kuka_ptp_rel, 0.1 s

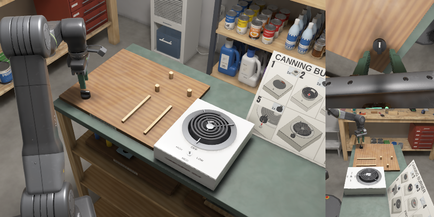R joints -77 38 73 0 69 97, 247 516 94, 0 -1 -100, -35 -94 1, 40. Torso joints 446. Base. Camera 164 -563 964, 25 67 -70, 94 -34 1

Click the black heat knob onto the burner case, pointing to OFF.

PTP_REL {A1 -0.22, A2 0.57, A3 -0.07, A4 -0.26, A5 -0.11, A6 1.49}
